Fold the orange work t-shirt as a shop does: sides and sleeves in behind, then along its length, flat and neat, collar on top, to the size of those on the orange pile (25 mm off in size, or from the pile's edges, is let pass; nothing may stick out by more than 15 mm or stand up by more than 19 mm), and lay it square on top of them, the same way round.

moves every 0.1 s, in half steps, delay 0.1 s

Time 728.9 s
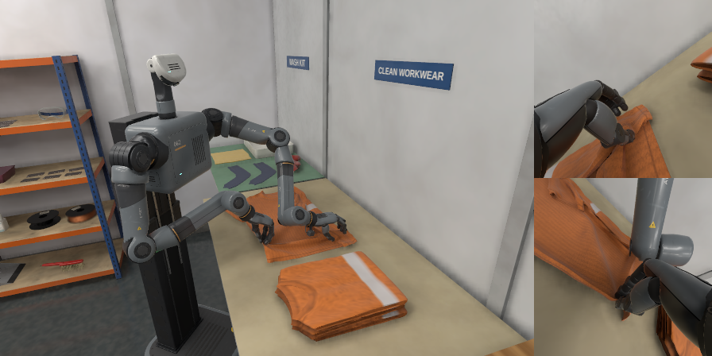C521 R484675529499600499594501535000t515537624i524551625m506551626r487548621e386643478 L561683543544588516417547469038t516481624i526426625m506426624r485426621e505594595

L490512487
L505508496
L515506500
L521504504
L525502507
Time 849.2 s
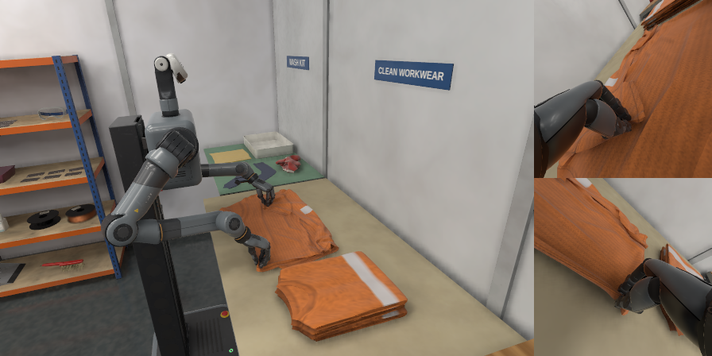C521 R479688509495600499596505528000t517538625i524553625m506551627r487547621e381618464 L488688632516598492411518542000t516465624i524450625m506450625r487452621e373635640

L495500504501496504500t501509499i502483501m500486500r498483500
L494500502501496504500t501511499i502482499m500486499r499489499
L494500502503496503500t500508500i501488499m500490499r499492499
L493500503501496504500i500496499
L493500503501496504500i500499500m500498500
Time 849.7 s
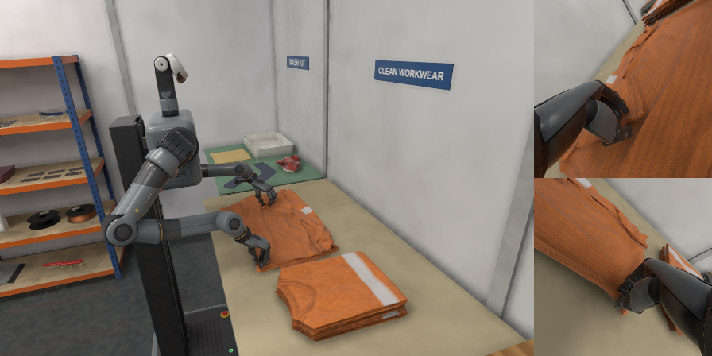C521 R479687509495600499596505528000t517538625i524553625m506551627r487547621e381618464 L487688633513599494409514539025t517474623i525432624m506433624r486434621e372635639

L493500503501496504500
L489494504501496504500
L487488505501498504500
L484484504
L483482505
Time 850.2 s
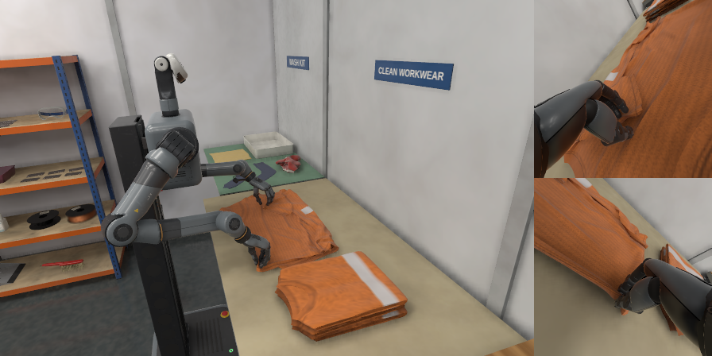C521 R479688509495600499596505528000t517538625i524553625m506551627r487547621e381618464 L483685634510599496408511537026t517475623i525432624m506432624r486432621e369634638

L484480504
L488480503
hold
hold
L500500500
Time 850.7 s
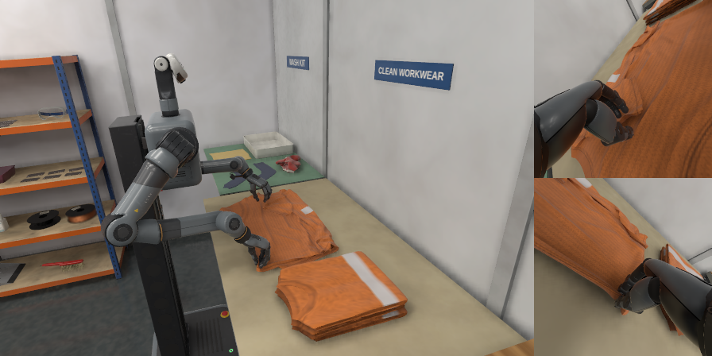C521 R479687509495600499596505528000t517538625i524553625m506551627r487547621e381618464 L481682635510599496408511537026t517475623i525432624m506432624r486432621e366633639

hold
L497498499501496502500t500503500i500497500m500497500r500497500
L482488492501486504500t500505500i500495500m500495500r500495500e482506466
L466476486502476506500
L459470484502470506500i500498500
L457472483502470506500
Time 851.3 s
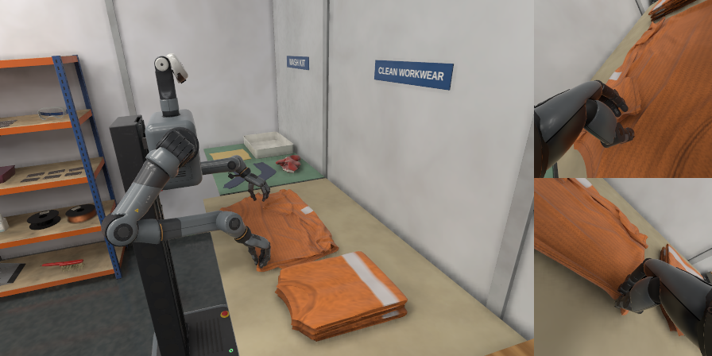C521 R479688509495600499596505528000t517538625i524553625m506551627r487547621e381618464 L477679633508600498404508528034t517478623i526427624m506427624r485427621e362633633

L454478486502470506500
L454482486501470504500
L452488487500470504500
L447492487499470503500
L440496485500468500500e445452434
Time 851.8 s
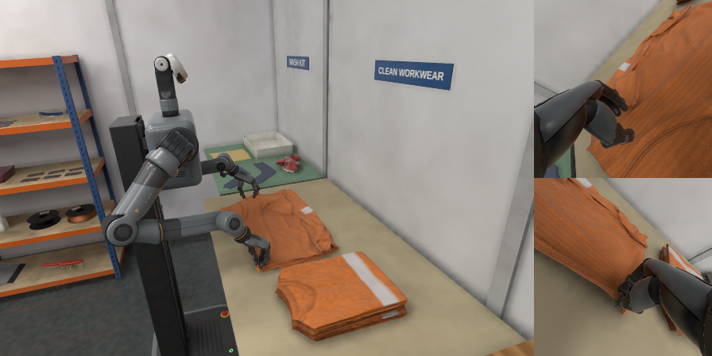C521 R479688509495600499596505528000t517538625i524553625m506551627r487547621e381618464 L462673629504600500400504496036t517479623i526427624m506427624r485427621e348628610

L433500488502468499500e436436448
L426506487502466499500e435422451
L424506488501466497500e441414444
L437506489501474497500e455426458
L451508492500480500500e457442539
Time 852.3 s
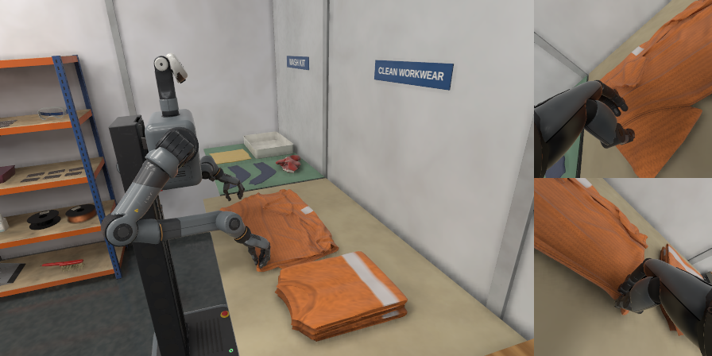C521 R479688509495600499596505528000t517538625i524553625m506551627r487547621e381618464 L443674626505600502406505466036t517479623i526427624m506427624r485427621e332608596

L458510491500482500500e458444625
L459510495499482498500e470444646
L459512495499480498500e489454617
L470512495499482498500e498474565
L482514492499484498500e500492517
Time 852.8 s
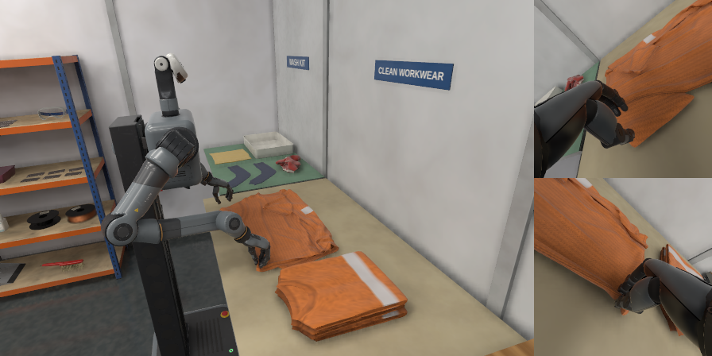C521 R479687510495600499596505528000t517538625i524553625m506551627r487547621e381618464 L433676624505600504413507452036t517479623i526427624m506427624r485427621e326596621

L488518492500488500500e501504497
L493522494500492500500e504512500
L497518499e505512502
L498508501500498500500e504506500
hold
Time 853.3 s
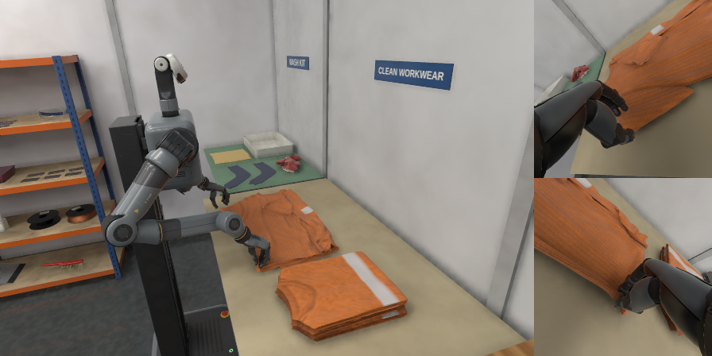C521 R479687509495600499596505528000t517538625i524553625m506551627r487547621e381618464 L429681623506600504418507443036t517479623i526427624m506427624r485427621e327597624

hold
hold
hold
hold
R503500501 L503500501 B499500500
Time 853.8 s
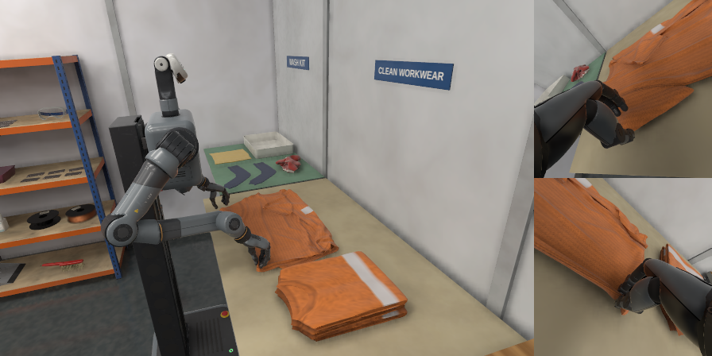C521 R479688509495600499596505528000t517538625i524553625m506551627r487547621e381618464 L429681622506600504418507443036t517479623i526427624m506427624r485427621e327597624

R507500501 L507500501 B497500500
R512500502 L512500504 B495500500
R514500503 L515498505 B492500500
R519498505 L519498505 B489500500
R522498506 L522500506 B487500500
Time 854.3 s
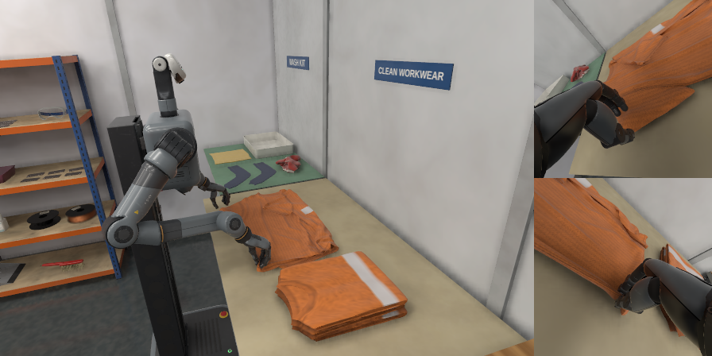C521 R480688509495600499596505528000t517538625i524553625m506551627r487547621e381620464 L430681623506600504418507443036t517479623i526427624m506427624r485427621e326599624

R525500507 L524500506 B486500500
R526500507 L526500507 B486500500
R529500508 L528500506 B486500500
R529500508 L528500506 B486500500
R525500507 L526500507 B486500500
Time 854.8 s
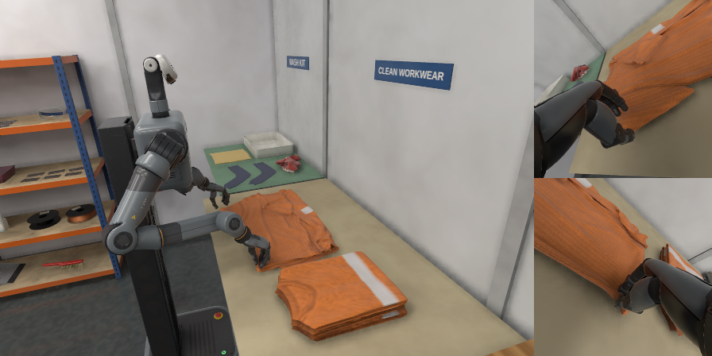C521 R480688509495600499596505528000t517538625i524553625m506551627r487547621e381626462 L430681622506600504418507443036t517479623i526427624m506427624r485427621e322608623

R522498506 L522498506 B488500500
R519498503 L517498506e516516513 B490500500
R514500503 L517500504 B492500500
R510500504 L512502502 B495500500
R505500502 L504500500
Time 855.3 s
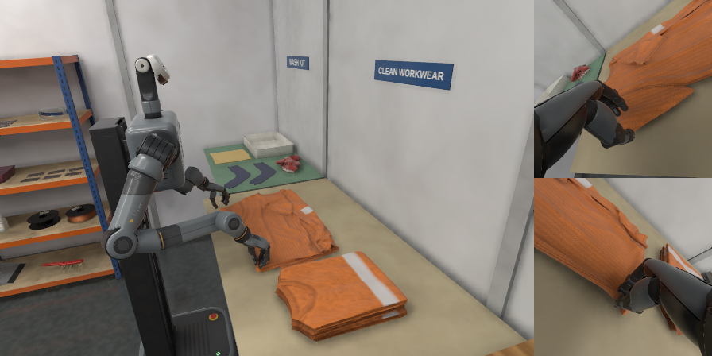C521 R479687509495600499596505528000t517538625i524553625m506551627r487547621e380628461 L429681622506600504418508443036t517479623i526427624m506427624r485427621e321612624

hold
hold
hold
hold
L500510500
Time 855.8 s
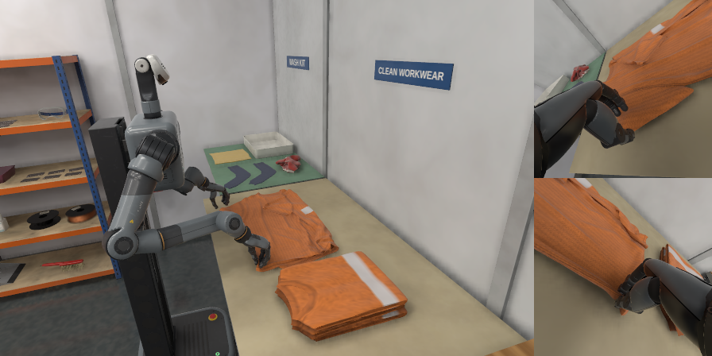C521 R479687509495600499596505528000t517538625i524553625m506551627r487547621e381628461 L430681622506600504418507443036t517479623i526427624m506427624r485427621e321613624

L500520500
L500524500
L498526501
L498524501501502497500
L498522501
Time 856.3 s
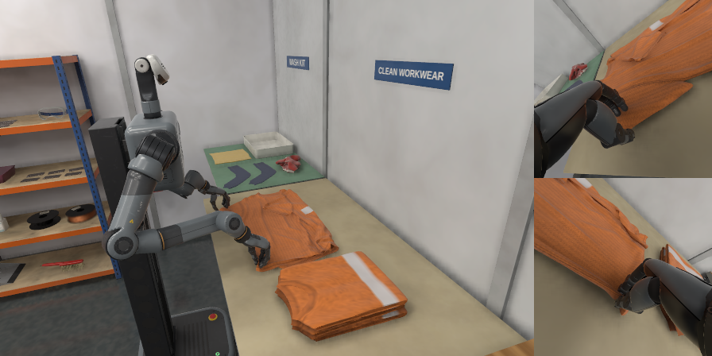C521 R479687509495600499596505528000t517538625i524553625m506551627r487547621e381628461 L429686622506600504418508443036t517479623i526427624m506427624r485427621e322614623

L498514501
hold
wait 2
L500500500
L500502500
hold
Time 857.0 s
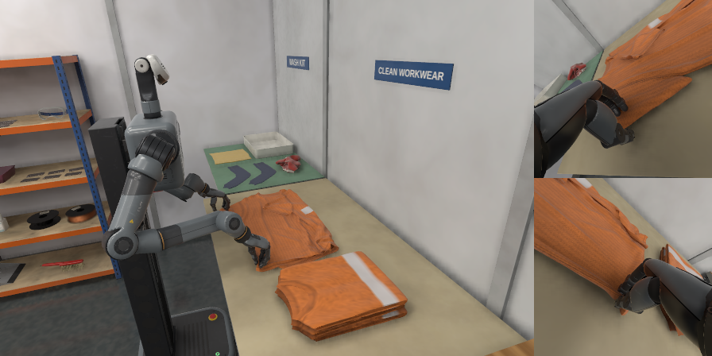C521 R479687509495600499596505528000t517538625i524553625m506551627r487547621e381628461 L429689623507600505418509444036t517479623i526427624m506427624r485427621e322614623

L500504500
hold
L500504500
hold
L500500500
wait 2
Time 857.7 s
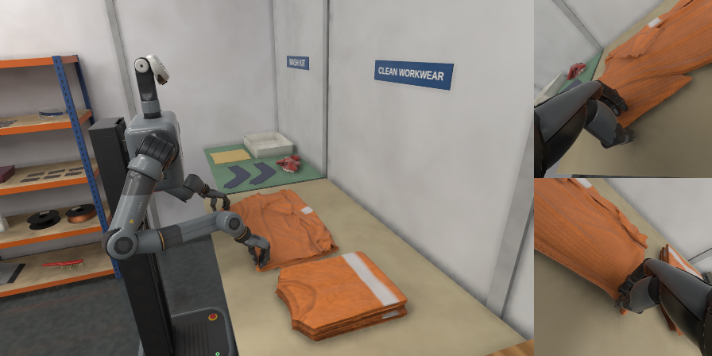C521 R479687509495600499596505528000t517538625i524553625m506551627r487547621e381628461 L429689623507600505418509444036t517479623i526427624m506427624r485427621e322615623

Lm500500501
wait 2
Lm500501500
L502500499501500497500t500495500i500504500m500506500r500504500
L503502501502500495500
L503502501503500497500i500504500m500506500r500504500
L501502504t500496500i500504500m500506499r500504500
L503500503t500496500i500504500m500506499r500504500
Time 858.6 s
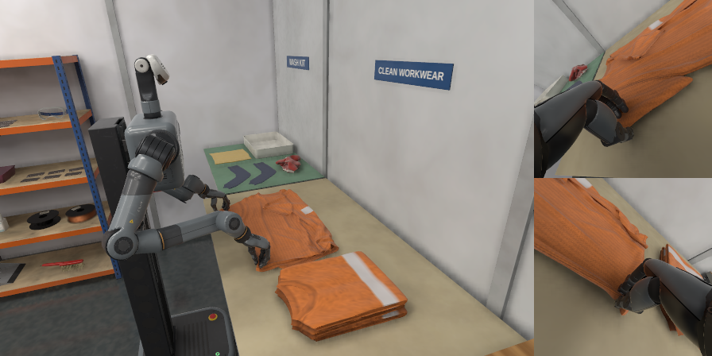C521 R479687509495600499596505528000t517538625i524553625m506551627r487547621e381628461 L430689623510599507418512444026t517475623i525431624m506433625r485431621e322615622

L503500503t500496500i500504500m500505500r500504500
L503500503t500496500i500504500m500505500r500504500
L503500503t500496500i500504500m500505500r500504500
L503500503t500496500i500504500m500505500r500504500
L503502503t500495500i500504500m500505500r500504500
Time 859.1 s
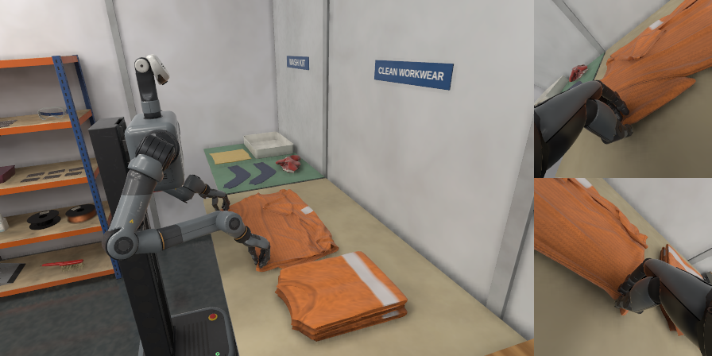C521 R479687509495600499596505528000t517538625i524553625m506551627r487547621e381628461 L431689624510599507418512444015t517470624i525437625m506441625r486437621e322615622

L503500503t500495500i500505500m500505500r500504500
L503500503t500495500i500505500m500506500r500504500
L503502503t500494500i500505500m500506500r500504500
L503502503t500494500i500505500m500506500r500505500
L503500501t500494500i499506500r500505500
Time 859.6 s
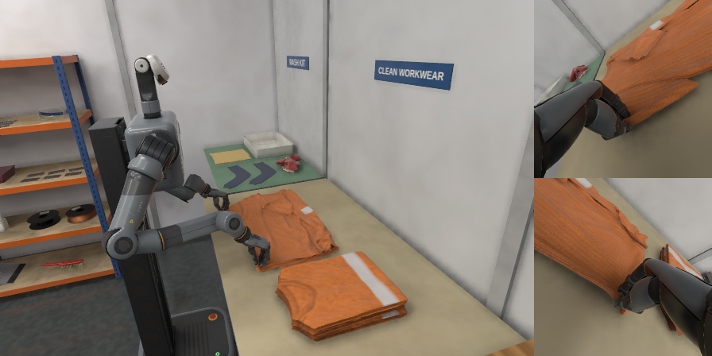C521 R479687509495600499596505528000t517538625i524553625m506551627r487547621e381628461 L432689624510599507418512444002t517464624i524444625m506448625r487443621e323616622

Lt500495499i499506499m500504499r500505500
Li499506499r500505500
Lt501489497i500505498m500505498r500505500
Lt501484495i499508497m500506497
L500500500t502480493i499509496m500507496
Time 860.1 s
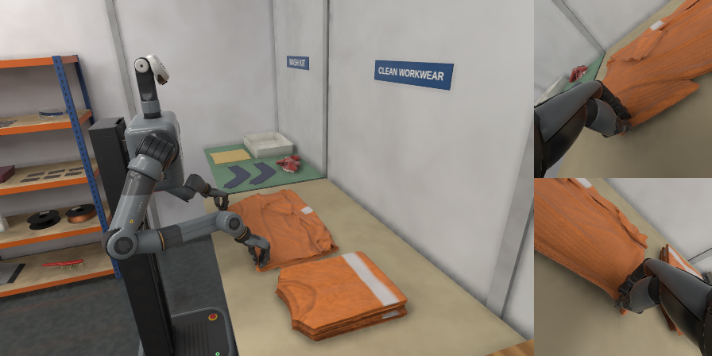C521 R479687509495600499596505528000t517538625i524553625m506551627r487547621e381628461 L432689624510599507418512444000t516464625i524448625m506450626r487451621e323616623

hold
Lt502481494
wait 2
R503494501 L503490501500502500500
R503488501499500503500 L505478502500504500500
R504484500 L510470503498506501500
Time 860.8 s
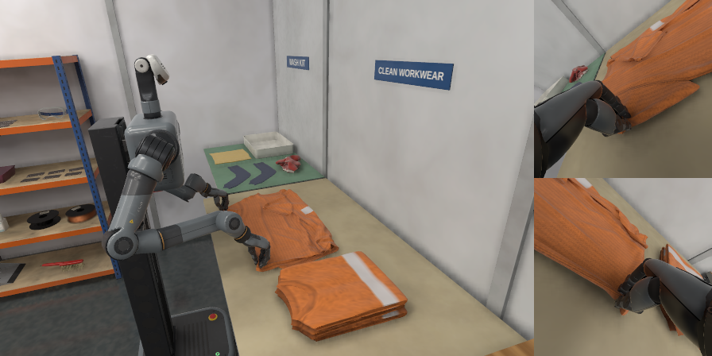C521 R479687509495600499596505528000t517538625i524553625m506551627r487547621e381628461 L432688624509599507418512444000t517462625i524447625m506449626r487453621e323616623

R507484501 L512466504498506501500
R508482503 L515462505499508503500
R510480503499500503500 L517462504499508503500
R512480502 L522460506498508505500
R514480503499500503500 L527458508498510505500e523504542
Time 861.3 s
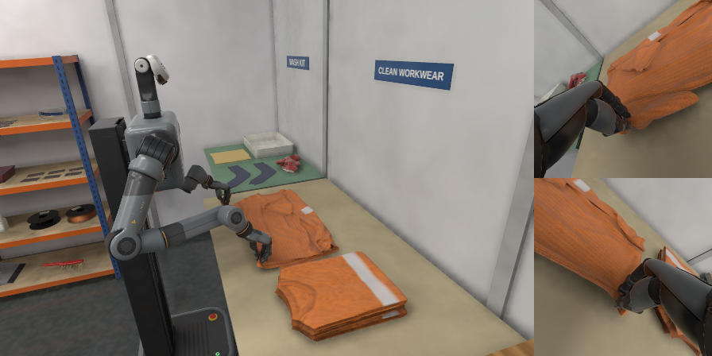C521 R481682510493600498596507528000t517538625i524553625m506551627r487547621e384629460 L435678625509600505414510450000t517462625i524447625m506449626r487453621e324614629

R515480505 L532458509497510503500e529506545
R515480505499502503500 L533458508497510503500e532510543
R519480505 L538460508500510504500e541514542
R522482506499500503500 L543462511500512504500e544522530
R524484506500500504500 L546464512498512505500e544542497
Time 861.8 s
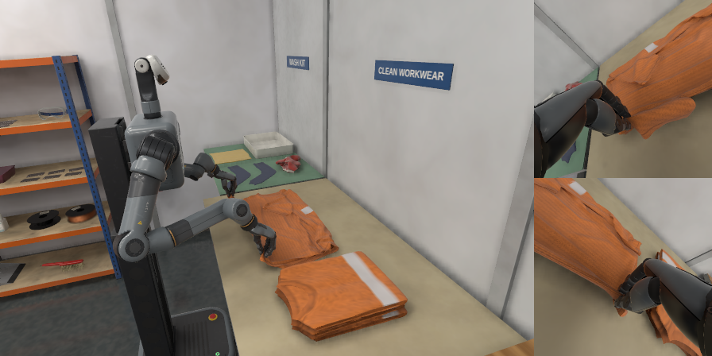C521 R485677511492600497596509527000t517538625i524553625m506551627r487547621e390631460 L444667627505600502410505458000t517462625i524447625m506449626r487453621e333617640

R526486505 L550468512498512505500e550546495
R526488507 L555472513498512505500e562534520
R528490506499500503500 L555476514498512505500
R529492508 L556484516500512504500
R529494508499502503500 L556488516500510504500
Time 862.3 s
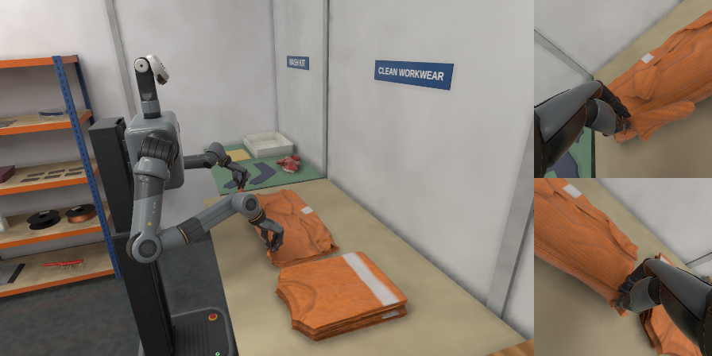C521 R492673512489599497596512527000t517538625i524553625m506551627r487547621e399634461 L458659631500600500405500468000t517462625i524447625m506449626r487453621e348626644

R517498504 L536492509499506503500
hold
hold
hold
hold
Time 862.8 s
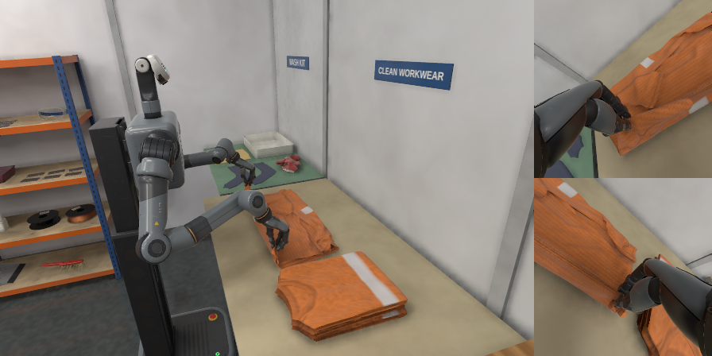C521 R496673513487599496596513526000t517538625i524553625m506551627r487547621e404635463 L466657633498600500404498473000t517462625i524447625m506449626r487453621e358628648

R503500501
L502502499
L502502499
hold
hold
